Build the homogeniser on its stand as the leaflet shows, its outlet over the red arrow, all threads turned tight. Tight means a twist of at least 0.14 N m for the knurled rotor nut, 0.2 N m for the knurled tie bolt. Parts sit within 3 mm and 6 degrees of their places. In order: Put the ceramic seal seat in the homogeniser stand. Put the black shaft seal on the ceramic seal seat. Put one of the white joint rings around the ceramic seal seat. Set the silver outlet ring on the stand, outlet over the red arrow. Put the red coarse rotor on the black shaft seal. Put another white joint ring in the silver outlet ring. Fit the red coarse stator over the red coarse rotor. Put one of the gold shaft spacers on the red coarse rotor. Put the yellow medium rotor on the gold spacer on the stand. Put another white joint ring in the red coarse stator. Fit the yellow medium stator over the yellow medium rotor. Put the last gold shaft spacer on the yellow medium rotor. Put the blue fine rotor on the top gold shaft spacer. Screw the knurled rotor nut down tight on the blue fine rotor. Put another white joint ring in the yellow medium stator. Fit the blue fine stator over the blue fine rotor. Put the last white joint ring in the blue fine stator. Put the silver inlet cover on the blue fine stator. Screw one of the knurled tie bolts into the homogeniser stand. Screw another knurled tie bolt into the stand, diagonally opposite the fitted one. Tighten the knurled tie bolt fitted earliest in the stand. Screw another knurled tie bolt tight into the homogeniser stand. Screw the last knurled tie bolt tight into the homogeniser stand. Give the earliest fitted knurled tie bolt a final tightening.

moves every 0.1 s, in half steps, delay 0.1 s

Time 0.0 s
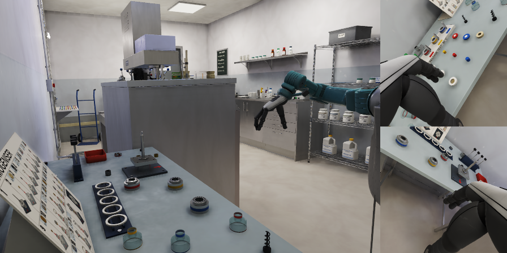C510 R586547515500600500400500490096t515488623i521606624m504606625e664517565 L615552316500600500600500510096t515512623i521394624m504394625e697544300

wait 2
R500500494496500499500
R502500485489502497500
R506500476482502495500
R507498465477504494500
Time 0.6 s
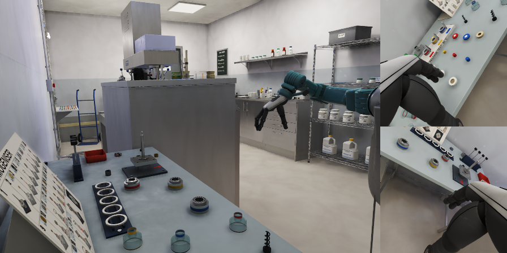C510 R587547513501600495400501491096t515488623i521606624m504606625e664517565 L616552316500600500600500510096t515512623i521394624m504394625e697544300

R510496456470506490500
R511492445461506488500
R514486440454508484500
R518480432448512479500
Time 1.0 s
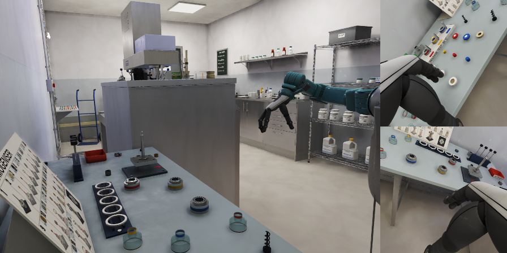C510 R590546500509594467400508495096t515488623i521606624m504606625e663517565 L615552316500600500600500510096t515512623i521394624m504394625e697544300

R518470426443514475500
R520460424437516470500
R518450424433518463500
R517438427427520456500
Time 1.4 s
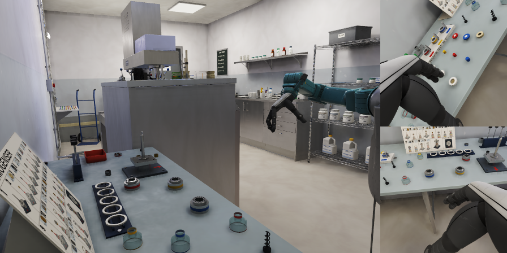C510 R594538485519572434403524499096t515488623i521606624m504606625e662517565 L615552316500600500600500510096t515512623i521394624m504394625e697544300

R514428432424522451500
R508416440421524443500
R500408450421524433500
R490402463418524426500
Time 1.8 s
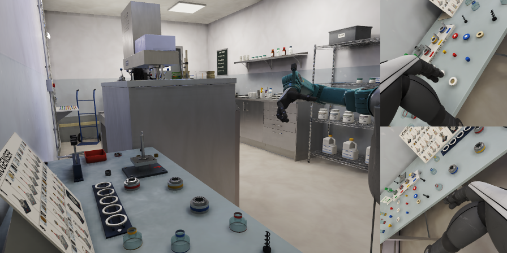C510 R596520470523518404418557491096t515488623i521606624m504606625e660517565 L616552316500600500600500510096t515512623i521394624m504394625e697544300

R479400479416524418500
R467404495415524412500
R455412509415522406500
R443424520415518399500
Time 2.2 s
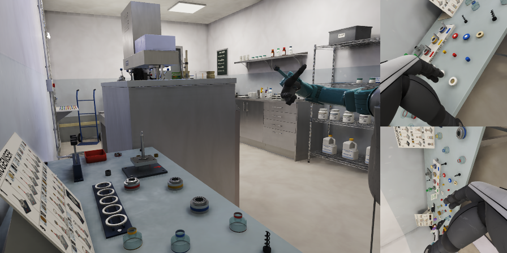C510 R588495468490447416464581453096t515488623i521606624m504606625e657518564 L616552316500600500600500510096t515512623i521394624m504394625e697544300

R434442531414516394500
R428464539414514389500
R425486544414510387500
R425504544413510385500
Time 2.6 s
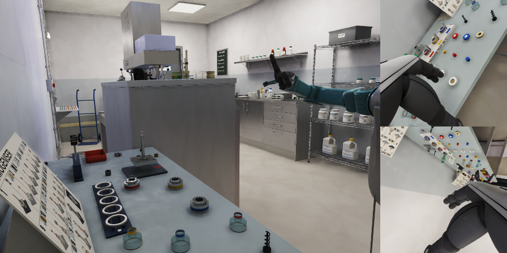C510 R574486475440435454507553416096t515488623i521606624m504606625e655518564 L616552316500600500600500510096t515512623i521394624m504394625e697544300

R427526544415510385500
R436544537415510385500
R446558530415512383500
R460566522420516386500
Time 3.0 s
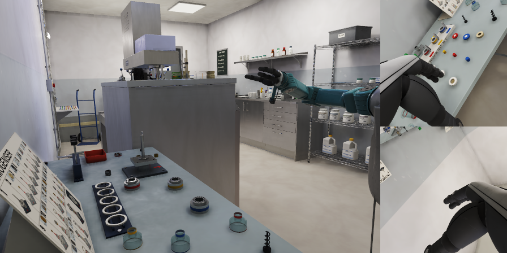C510 R558494485402487487515481403096t515488623i521606624m504606625e653520563 L616552316500600500600500510096t515512623i521394624m504394625e697544300

R477566513433520396500
R493562506449522408500e470514490
R509556502462522419500e470516490
R520550498473520429500e473514491
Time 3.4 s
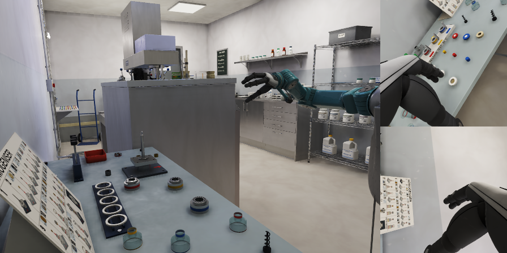C510 R554510488415552492472443423096t515488623i521606624m504606625e647522562 L616553316500600500600500510096t515512623i521394624m504394625e697544300

R529542498482518438500e474508491
R535536500488516443500e474506489
R540532501491516446500e474506489
R544528502495514452500e476506488
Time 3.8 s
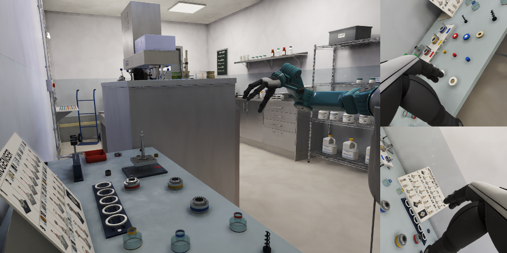C510 R563521488449586492436456437096t515488623i521606624m504606625e640524559 L615552316500600500600500510096t515512623i521394624m504394625e697544300

R546526501498514457500e476506488
R547522503501512460500e478504490
R545518506502510462500e478502488
R541514507503510466500e481504491
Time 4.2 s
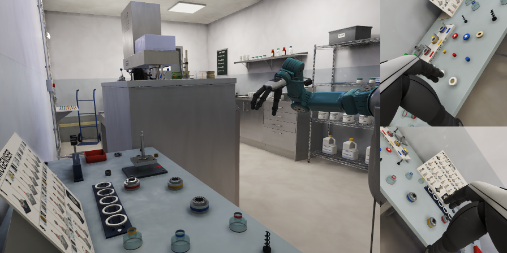C510 R572526488472596494422474443096t515488623i521606624m504606625e637525557 L616553316500600500600500510096t515512623i521394624m504394625e697544300

R540512507504508472500e483502490
R535508507504506476500e485502492
R531506506505506480500e488500493
R525506507504506484500e490500493
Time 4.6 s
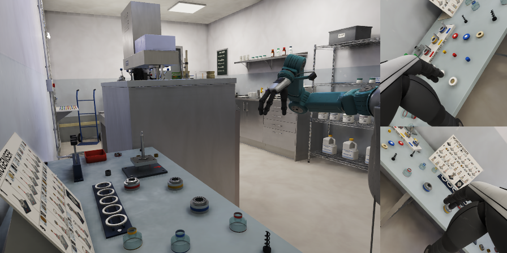C510 R581528490491600497416491447096t515488623i521606624m504606625e634525555 L616553316500600500600500510096t515512623i521394624m504394625e697544300

R521504507504504486500
R514504504504502491500
R507500502
R504500501501500498500
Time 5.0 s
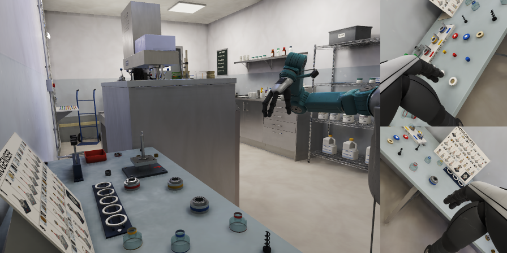C510 R585529491499600500414499449096t515488623i521606624m504606625e632525555 L615552316500600500600500510096t515512623i521394624m504394625e697544300

hold
hold
hold
hold
Li498500500m500512501
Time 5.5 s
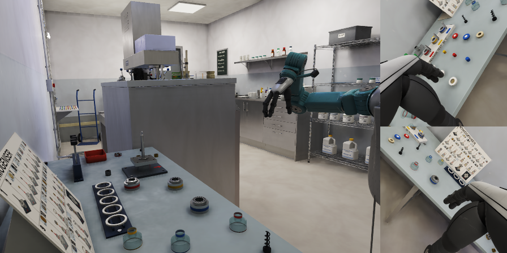C510 R586529491500600500414500449096t515488623i521606624m504606625e632525554 L616552316500600500600500510096t515512623i521394624m504394625e697544300

Li496500500m500543488
Li495500500m501558464
Lm502544455
Li498500500m502520465
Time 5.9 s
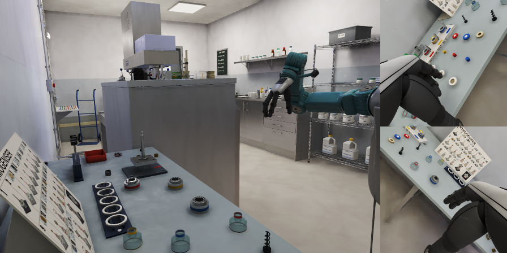C510 R586529491500600500414500449096t515488623i521606624m504606625e632525554 L616552316500600500600500510076t515512623i517395624m505446603e697544300

Lm501505485
Lm500502493
Lm500501495
B501499500
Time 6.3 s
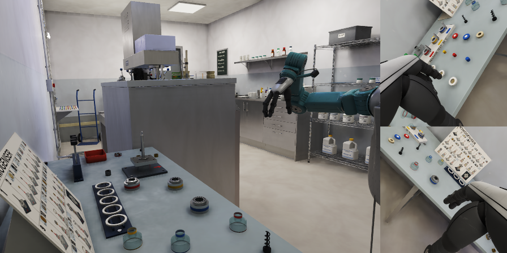C510 R586529491500600500414500449096t515488623i521606624m504606625e632525554 L616552316500600500600500510072t515512623i516395624m506456576e697544300

B504496501
B509490501
B515485502
B521480503
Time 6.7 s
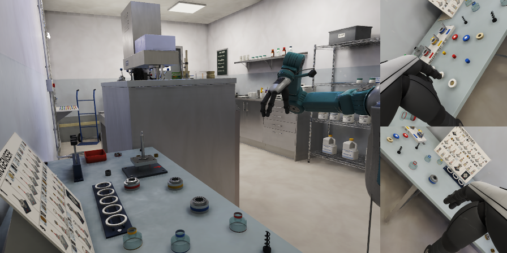C510 R582529494500600501414500449096t515488623i521606624m504606625e628525558 L612552319500600500600500510071t515512623i516395624m506457574e694544303

B525475504
B529470504
B534466505
B538462506
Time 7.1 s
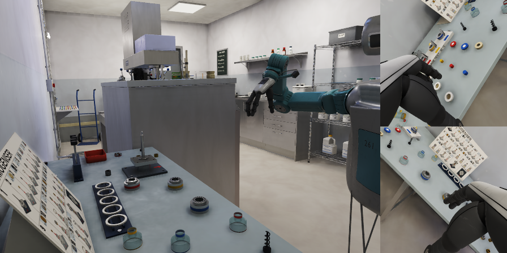C510 R569529502500600501414500448096t515488623i521606624m504606625e617525565 L602552328500600500599500511071t515512623i516395624m506457574e685544311

B541459506
B543456506
B546454506
B548452507
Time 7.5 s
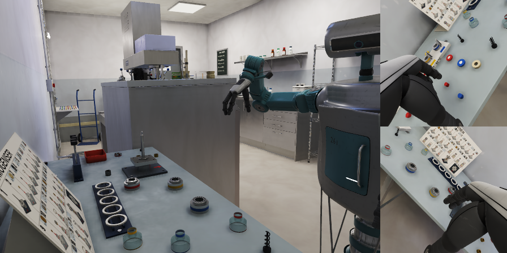C510 R548529517500600501415500447096t515488623i521606624m504606625e595525579 L583552343500600500599500513071t515512623i516395624m506457574e668544327

B549451507
B549450508
R500500500 B550450508
B550450507
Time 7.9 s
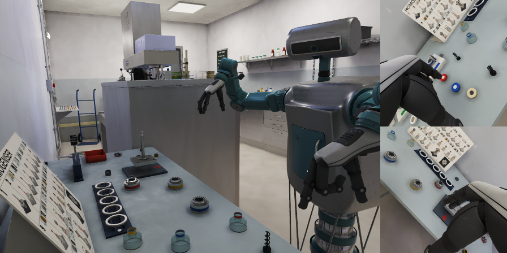C510 R522529533500600500417500445096t515488623i521606624m504606625e568525596 L562552360500600500599500515071t515512623i516395624m506457574e647544345

B548451507
B546453507
B545455506
B542458506
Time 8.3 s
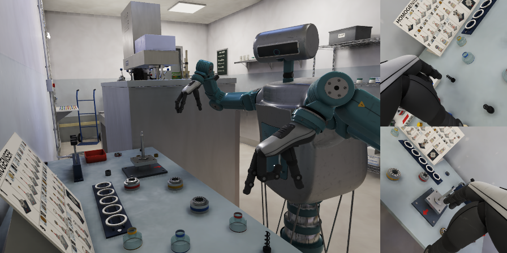C510 R494529550500600500418500443096t515488623i521606624m504606625e535525617 L537552378500600500598500517071t515512623i516395624m506457574e620544368

B539461506
B535464505
B531468504
B527473504
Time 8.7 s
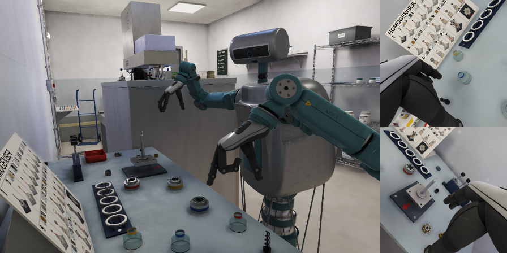C510 R474529561500600500419500441096t515488623i521606624m504606625e515525628 L521552390500600500598500519071t515512623i516395624m506457574e604544381

B522478504
B517483503
B512488501
B507493501
